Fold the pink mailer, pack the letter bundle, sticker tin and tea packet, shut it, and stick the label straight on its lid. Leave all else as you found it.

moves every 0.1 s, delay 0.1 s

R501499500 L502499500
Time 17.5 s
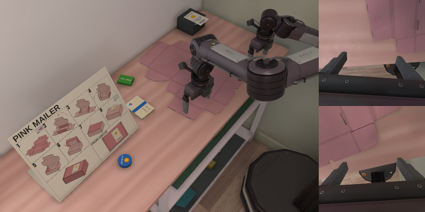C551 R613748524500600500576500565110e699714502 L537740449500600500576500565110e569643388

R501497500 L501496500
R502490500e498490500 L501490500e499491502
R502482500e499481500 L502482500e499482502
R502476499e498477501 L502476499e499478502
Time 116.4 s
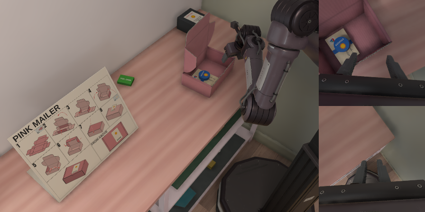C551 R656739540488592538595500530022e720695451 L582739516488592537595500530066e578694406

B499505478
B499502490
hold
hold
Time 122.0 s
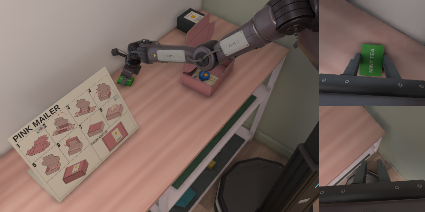C551 R662739538491592539597500523022e719695445 L459768509467594510528500596048e544680453

hold
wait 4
L507482497
L513466495501501501500
L524467490501502502500
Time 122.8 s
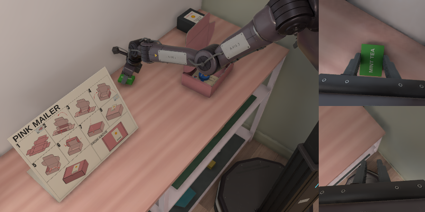C551 R662739539491592539597499523022e719695445 L461763509467594510528500596048e546682451

L540479484502502503500
L551488480503503504500
L555490477503503504500
L557490477503503503500
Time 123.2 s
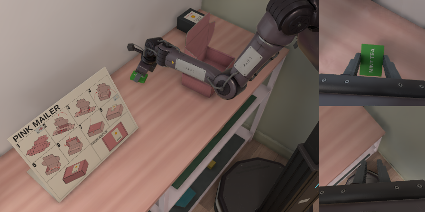C551 R662739538491592539597500523022e719695445 L479754501463592515532498595048e561694433

L558491477502504503500
L558492477502504504500
L558492478503504504500e528486444
L558491478503504504500
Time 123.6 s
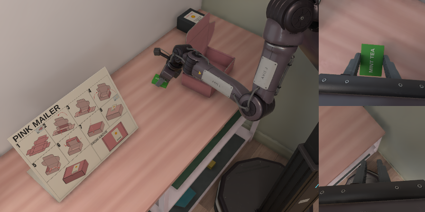C551 R662739538491592539597500523022e719695445 L504750491459589520537497593048e579695411

L558491477503503504500
L557491479503504503500
L556492483503504503500
L554493491503504502500
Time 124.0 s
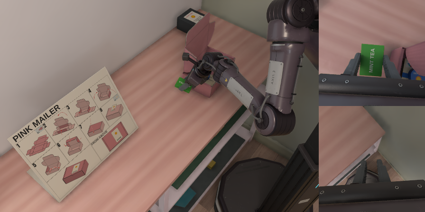C551 R662739538491592539597500523022e719695445 L529746482455585527543494590048e584683386

L549495503503504501500
L544496518503503500500
L541498533502503498500
L537499544502504496500
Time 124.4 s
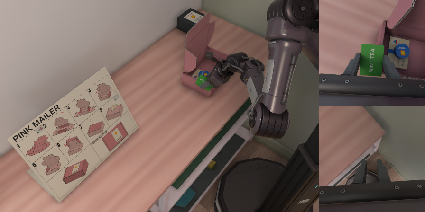C551 R662739538491592539597500523022e719695445 L551744486456584533548490587048e578678382

L533500550501504496500
L527500552498504496500e498531557
L518500553494504495500e492527567
L509500554490504495500e487521576
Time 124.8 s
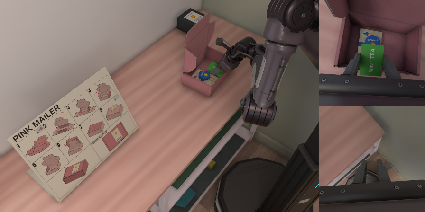C551 R663739539491592539597500523022e719695445 L564745508464587535553489584048e578692403

L500500556487503495500e483511583
L495499549487502495500e486502571
L496497526493501497500e494499538
hold
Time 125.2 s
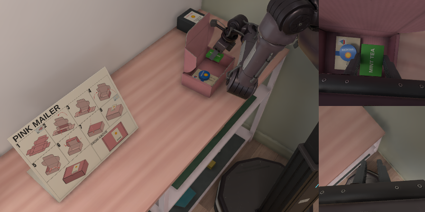C551 R662740539491592539597500523022e719695445 L564745531471594519556500583048e572697436

hold
hold
hold
hold
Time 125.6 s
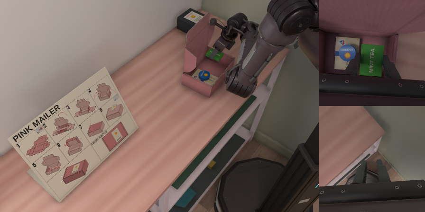C551 R663739538491592539597500523022e720695445 L564745530471594520556500583048e571697438

L499501502
L499500501
L500499499
hold
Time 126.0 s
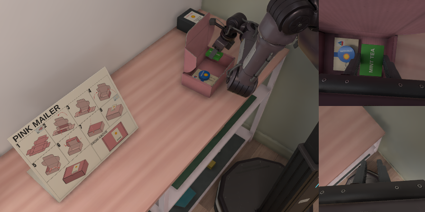C551 R662739539491592539597500523022e719695445 L564745531471594519556500583048e572697438

hold
hold
L502516501499501500500
L504534503
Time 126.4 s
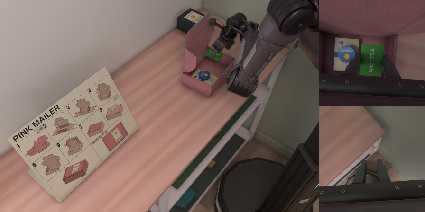C551 R662739538491592539597500523022e719695445 L563746531471594520556500583048e572697438

L504540501
L502538499
L501531498
L501522498
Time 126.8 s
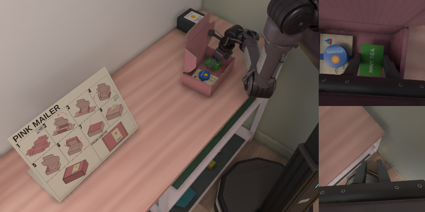C551 R663739539491592539597500523022e719695445 L565763532471594518557501582048e588699437

L500511498
hold
L500500499500500499500
hold
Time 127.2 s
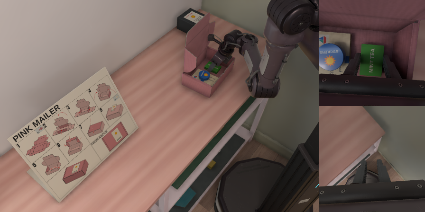C551 R663739538491592539597500523022e719695445 L565767532472594519557500582048e592699437

hold
L500500499500500500513
hold
hold
hold
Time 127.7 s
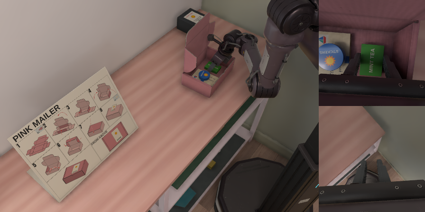C551 R663739539491592539597500523022e719695445 L565767532472594519557500582055e592699437

hold
hold
L500495499
L500475500
L500454500500501501500
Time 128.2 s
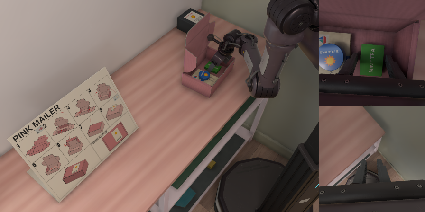C551 R663739539491592539597500523022e719695445 L565766532472594519557500582061e591699437

L503449498501503500500
L509455496501507500500
L521470491500516501500
L532483487501524501500
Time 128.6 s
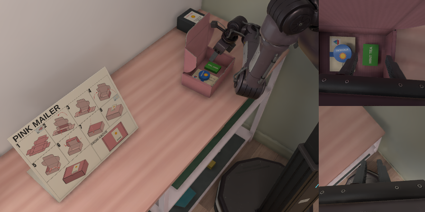C551 R662739539491592539597500523022e719695445 L567747531473594522561500579061e577698437

L538490485502529501500
L540491485502530501500
L539492486502530501500
L536493487502527501500
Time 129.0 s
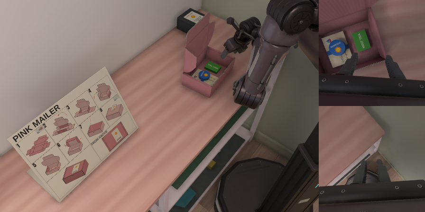C551 R663739538491592539597500523022e719695445 L582741525482593533588500548061e577698424

L522496492501516501500
hold
L500500499500501500500
hold
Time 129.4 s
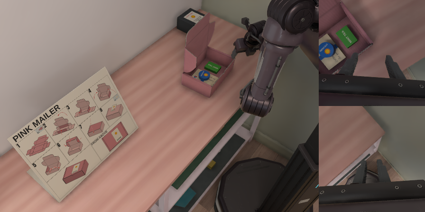C551 R663739538491592539597500523022e719695445 L592739522490592538597500523061e581697417

hold
hold
hold
hold
